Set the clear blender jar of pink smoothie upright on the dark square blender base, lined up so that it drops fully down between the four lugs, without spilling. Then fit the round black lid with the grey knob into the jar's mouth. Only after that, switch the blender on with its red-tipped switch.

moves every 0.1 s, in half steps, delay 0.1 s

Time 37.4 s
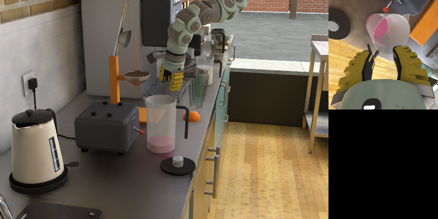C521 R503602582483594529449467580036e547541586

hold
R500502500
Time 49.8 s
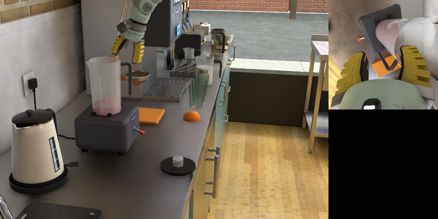C521 R466580591466594504412467534055e521520603

R542502473486504499500
R555512458478508501500
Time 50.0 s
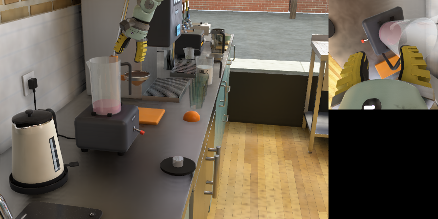C521 R469579589466594500413468536055e526521598

R572526445472510502500
R580536440468512502500e584532462
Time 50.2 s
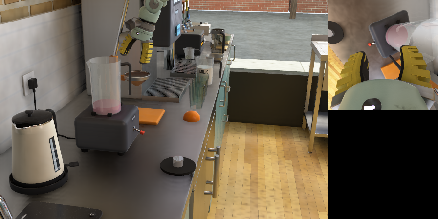C521 R475581585465593493414471542055e532522594

R580542436466512502500e586540474
R580544436464512504500e587542484
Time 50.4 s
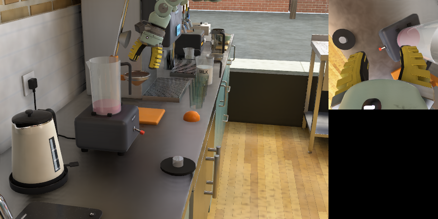C521 R483584579464592483416475548055e540525590

R582546436464512504500e586542492
R582544436464512504500e586544500
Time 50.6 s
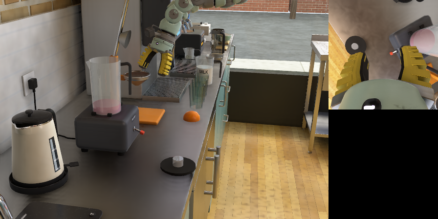C521 R491589572462588473418481554055e549529588

R580544438466512502500e580540503
R574540441466512502500
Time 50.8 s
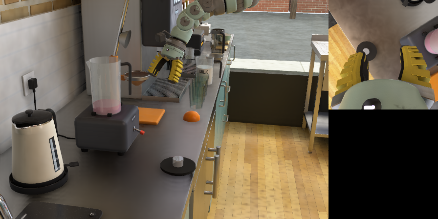C521 R499593566459584464421487559055e557533588

R567536447470510502500
R550526463476508504500
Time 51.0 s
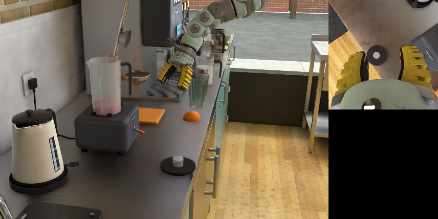C521 R507597560458579456423494563055e564537588

R531516478484506503500
R513506489
